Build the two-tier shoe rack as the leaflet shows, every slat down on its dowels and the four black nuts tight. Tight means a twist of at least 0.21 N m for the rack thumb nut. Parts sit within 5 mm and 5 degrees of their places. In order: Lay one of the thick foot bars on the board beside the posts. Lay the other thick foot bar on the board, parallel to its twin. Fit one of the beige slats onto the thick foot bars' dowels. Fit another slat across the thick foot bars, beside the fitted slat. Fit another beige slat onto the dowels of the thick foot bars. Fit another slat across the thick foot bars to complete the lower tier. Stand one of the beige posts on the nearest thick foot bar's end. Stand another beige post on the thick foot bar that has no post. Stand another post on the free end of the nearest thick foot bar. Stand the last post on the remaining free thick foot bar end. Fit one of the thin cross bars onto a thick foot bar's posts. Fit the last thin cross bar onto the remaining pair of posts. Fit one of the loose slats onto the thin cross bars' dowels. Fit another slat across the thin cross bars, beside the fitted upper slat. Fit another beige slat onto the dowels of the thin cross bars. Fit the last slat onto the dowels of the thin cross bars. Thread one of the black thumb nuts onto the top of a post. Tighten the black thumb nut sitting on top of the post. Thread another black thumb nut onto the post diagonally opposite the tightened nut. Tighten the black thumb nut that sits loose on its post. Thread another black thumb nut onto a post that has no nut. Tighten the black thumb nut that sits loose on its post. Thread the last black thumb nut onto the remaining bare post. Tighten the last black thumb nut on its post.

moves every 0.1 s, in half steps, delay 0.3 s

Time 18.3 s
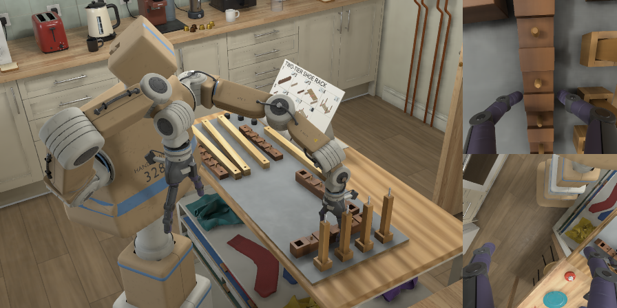C532 R466682496500600500545500589126t500426646i500574647e421613465 L569775577500600500547500412050t500533646i500467647e529679607

L495420503
L496402501
L493398503
L495392503500498500500
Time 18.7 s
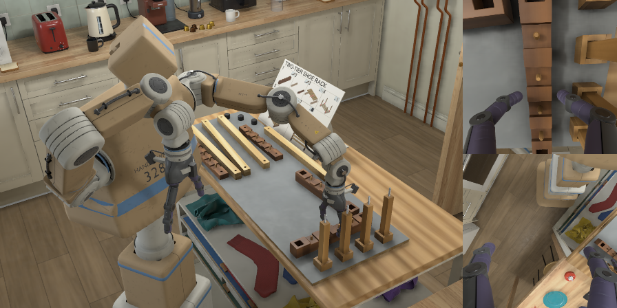C532 R466682496500600500545500589126t500426646i500574647e421613465 L569766577501600500547500412050t500534646i500467647e531674609

L496402512502492502500
L501440533502468502500
L505486556500444502500
L509518568500430502500e510510548
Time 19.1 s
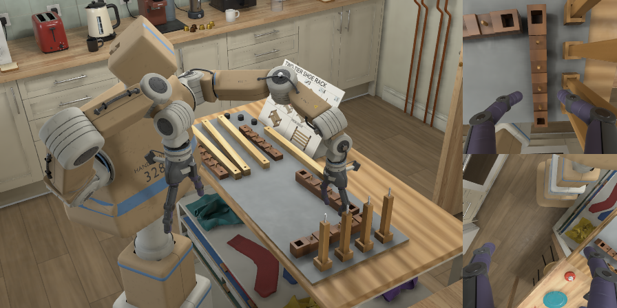C532 R466682496500600500545500589126t500426646i500574647e421613465 L569745577501600499548499412050t500534646i500467647e532660614

L511530573500426500500e509514546
R498498502 L511532571500426500500
L509534570500426500500
L509536568500426500500
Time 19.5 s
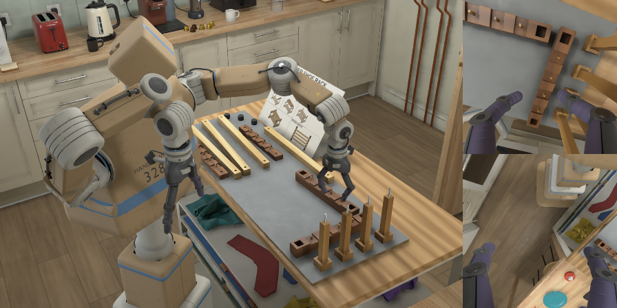C532 R466682496500600500545500589126t500426646i500574647e421614465 L571743588500600500579500439050t500534646i500467647e533657623

L509534568500426500500
L509534568500428500500
L508532564500432500500
L506524552500446500500
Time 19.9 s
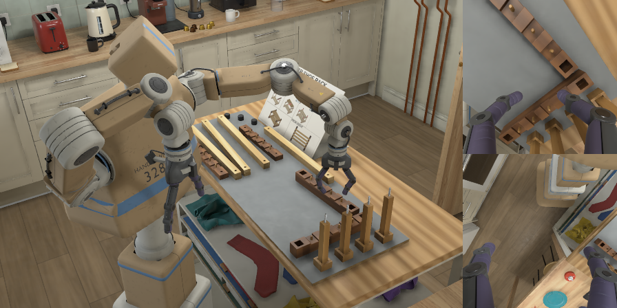C532 R466682496500600500545500589126t500426646i500574647e421614465 L574751603500600500599500489050t500534646i500467647e535662634

L502514535500462498500
L501504516500480498500
L497500506
hold
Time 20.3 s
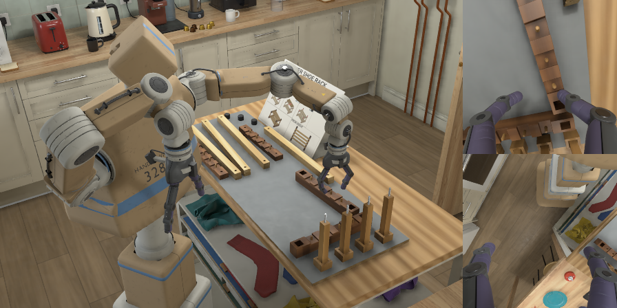C532 R466682497500600500545500589126t500426646i500574647e421614465 L577758615500600500594500533050t500534646i500467647e534668642

hold
hold
hold
L496496497
L497496495
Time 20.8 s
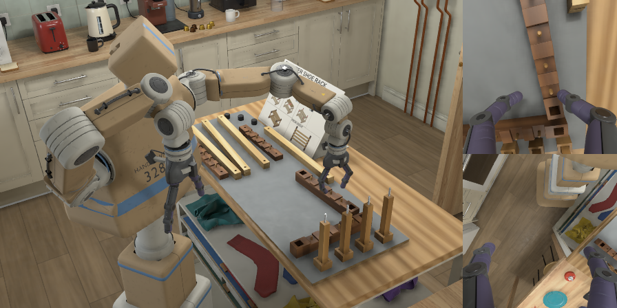C532 R466682497500600500545500589126t500426646i500574647e421614465 L577759617500600500593500538050t500534646i500467647e534669643

hold
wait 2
B502498505
B507494519
B513490537
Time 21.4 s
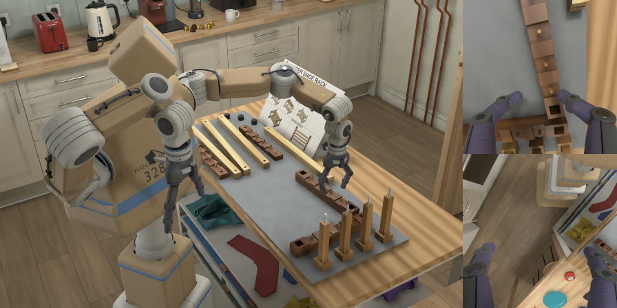C532 R466682496500600500545500589126t500426646i500574647e421613465 L577759616500600500593500538050t500534646i500467647e534669643

B518487549
B519486551
B516488543
B510493528
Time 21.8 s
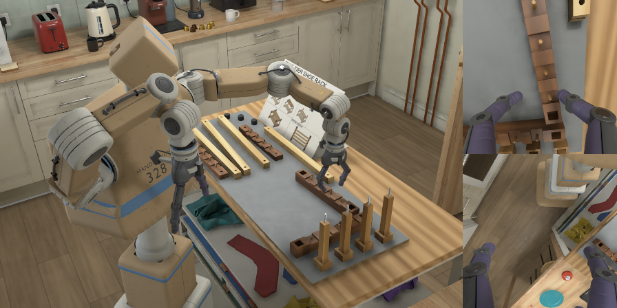C532 R471682496500600500541500591126t500426646i500574647e428614462 L575758621500600500590500543050t500534646i500467647e532669645

hold
hold
hold
hold
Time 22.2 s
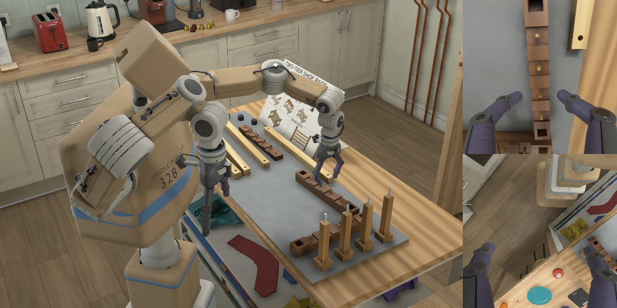C532 R485682494499600500529500596126t500426646i500574647e445613456 L573759631500600500585500553050t500534646i500467647e526669651

hold
hold
hold
hold
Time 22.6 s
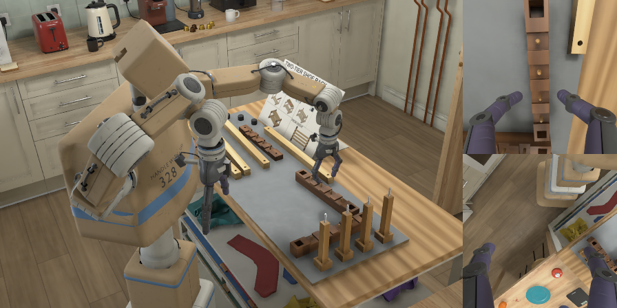C532 R484682495500600500529500596126t500426646i500574647e446613456 L572758633500600500584500554050t500534646i500467647e526669651

L496512499
L496532499
L497552497
L494562498500500500500
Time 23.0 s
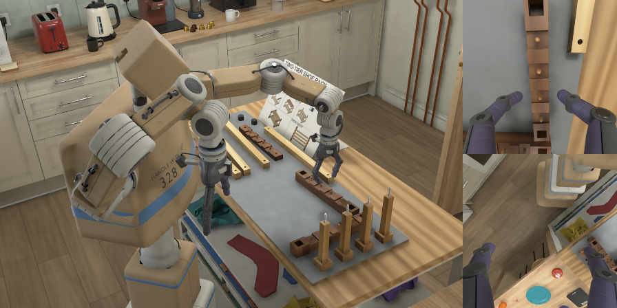C532 R485682495500600500529500596126t500426646i500574647e446613456 L573759632500600500584500553050t500534646i500467647e526669651

L494554498
L496534499
L496516499
hold
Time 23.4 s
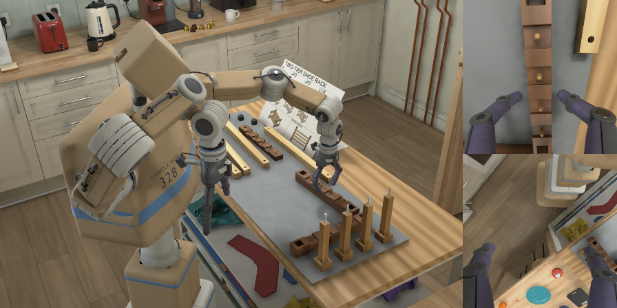C532 R485682495500600500529500596126t500426646i500574647e446614456 L572769632500600500585500553050t500534646i500467647e526675648

hold
hold
Lt500496500i500505500
hold
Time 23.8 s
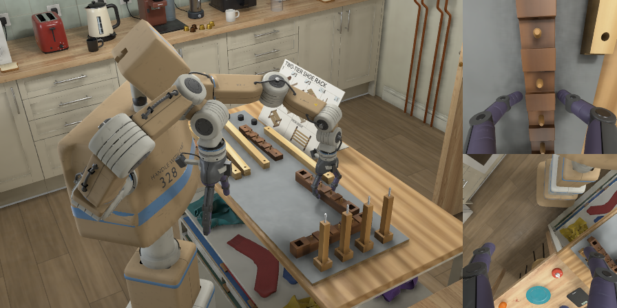C532 R485682495500600500529500596126t500426646i500574647e446613456 L572774632500600500585500553050t500534646i500467647e526678646

Lt500496500i500505500
Lt500496500i500505500
Lt500496500i500505500
Lt500496500i500505500
Lt500501500i500505500
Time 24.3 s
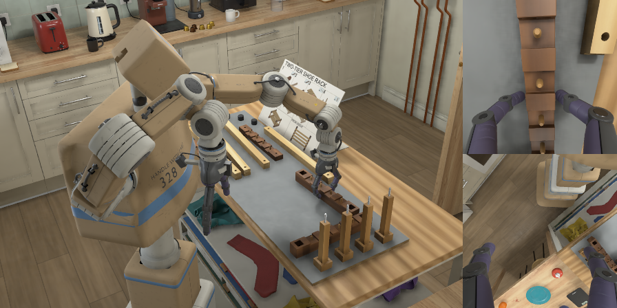C532 R485682495500600500529500596126t500426646i500574647e446614456 L572774632500600500585500553042t500530646i500471647e526678647

Lt500495499i500508498
Lt500482494i500526489
Lt500470487i500541478
L496488499t500467484i500545473
L496476501t500467484i500545473
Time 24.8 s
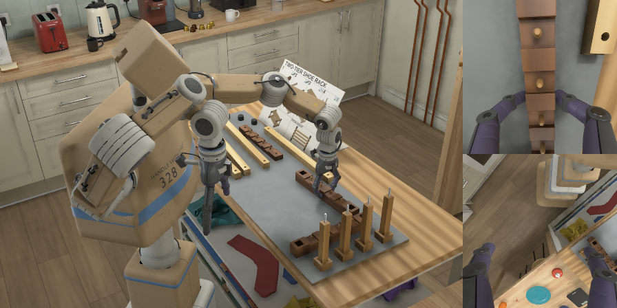C532 R485682495500600500529500596126t500426646i500574647e446613456 L572774632500600500585500553035t500528646i500476647e526678647

L485464507500490500500t500468485
L466454520500476500500
L442456539500456500500
L422470553500440500500
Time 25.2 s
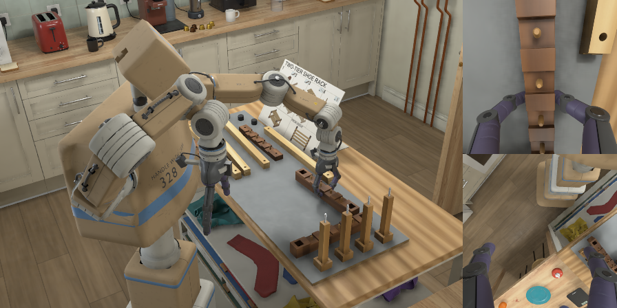C532 R485682495500600500529500596126t500426646i500574647e446613456 L572773632500600500585500553031t500525645i500477646e526677647

L408482561499430502500
L408488563499428502500
L405490566499426502500
L403492565499424502500
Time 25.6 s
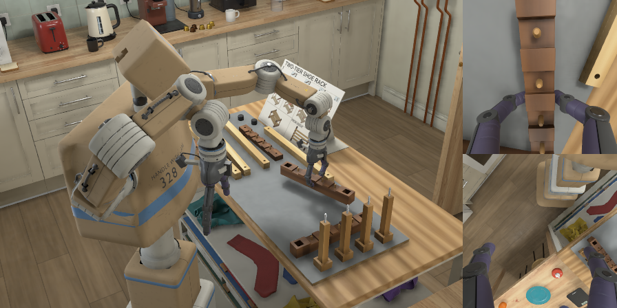C532 R485682495500600500529500596126t500426646i500574647e446613456 L562765639501600500565499576031t500524645i500477646e520673665

L406492562499426502500
L408494563499426502500
L410504562499430502500
L416522557499434502500
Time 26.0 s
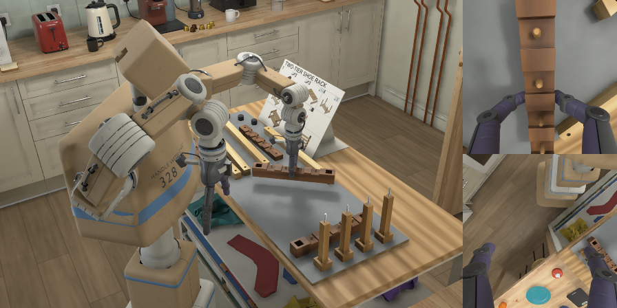C532 R485682495500600500529500596126t500426646i500574647e446614456 L543764653501600500518500598031t500524645i500477646e504673683

L434532543500448500500
L457532527500468500500
L479522512500486500500
L490508505500494500500
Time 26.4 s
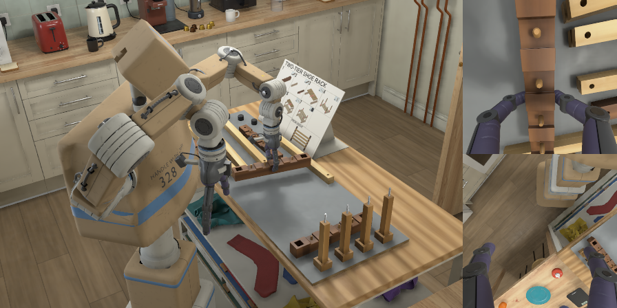C532 R484682495500600500529500596126t500426646i500574647e446614456 L525766666500600500467500595031t500524645i500477646e487672695

L496498501
hold
hold
hold
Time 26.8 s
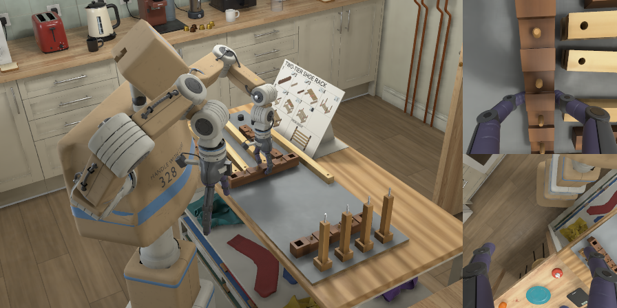C532 R485682495500600500529500596126t500426646i500574647e446614456 L519772670500600500453500588031t500524645i500477646e483672696

hold
L499496497
hold
L499496497
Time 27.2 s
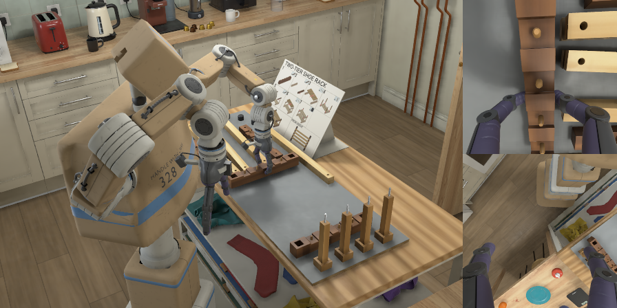C532 R485682495500600500529500596126t500426646i500574647e446614456 L519772670500600500453500588031t500524645i500477646e483672696

hold
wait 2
L498500499
L499504502499500502500
L497504501
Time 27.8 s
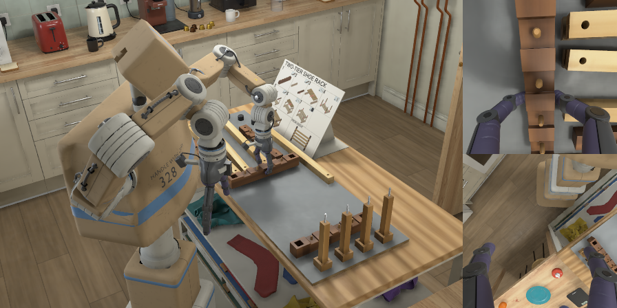C532 R485682495500600500529500596126t500426646i500574647e446614456 L519772670500600500453500588031t500524645i500477646e483672696

L498502499
L496502499
L496502499
hold
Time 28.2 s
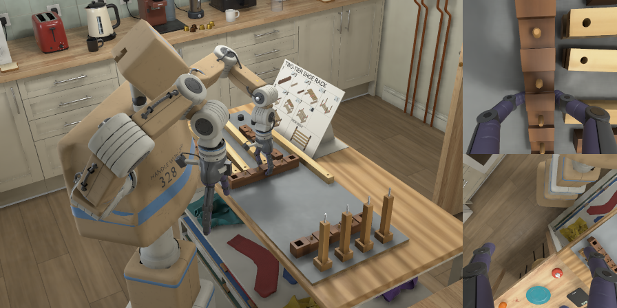C532 R485682495500600500529500596126t500426646i500574647e446614456 L520774670499600500453500588031t500524645i500477646e484672696

L499496497
hold
hold
L499498497t500481494i500528489
Lt500498500i500503500
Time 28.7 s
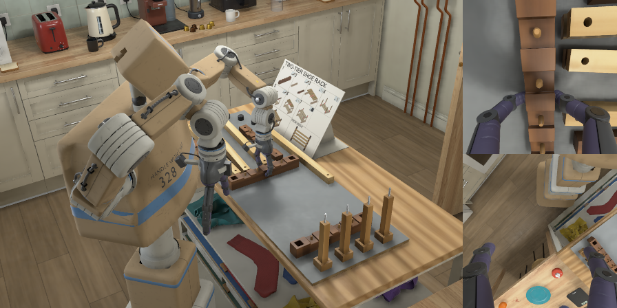C532 R485682495500600500529500596126t500426646i500574647e446614456 L519774670499600500453500588031t500525645i500477646e485672696

Lt500502500i500498500
Lt500503500i500496500
Lt500506500i500492500
Lt500508500i500491500
Lt500506500i500494500
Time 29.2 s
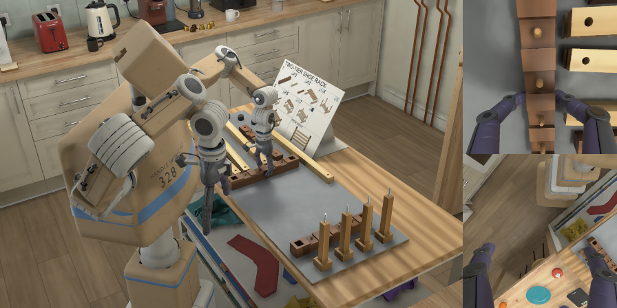C532 R485682495500600500529500596126t500426646i500574647e446614456 L520774670499600500453500588034t500527645i500476646e485673696

Lt500502500
L496490499
L496478499t500499501
L501460503500504500500
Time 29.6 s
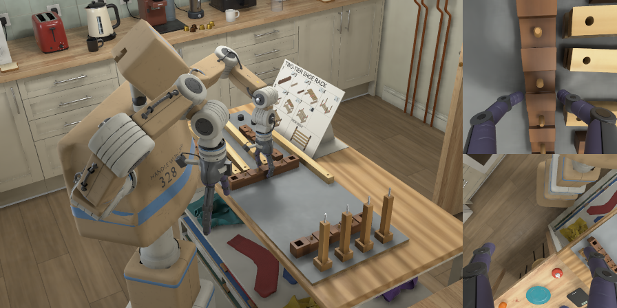C532 R485682495500600500529500596126t500426646i500574647e446614456 L520775670499600500453500588050t500534645i500468646e485673696

L507438509500512500500
L520436522500528500500
L535458538500552500500
L550482551500568500500
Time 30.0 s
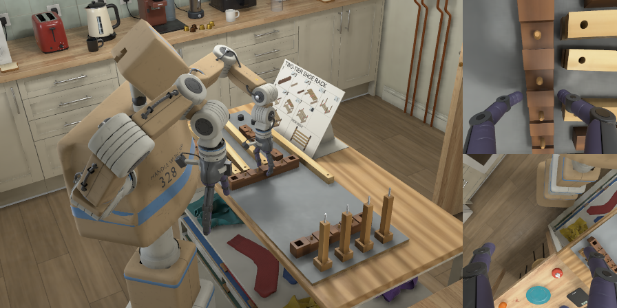C532 R485682495500600500529500596126t500426646i500574647e446614456 L519772670499600500453500588050t500534646i500467646e483672696

L557492556500576500500
L555492555503576499500
L555492555503576499500
L554492557501576498500e543504479
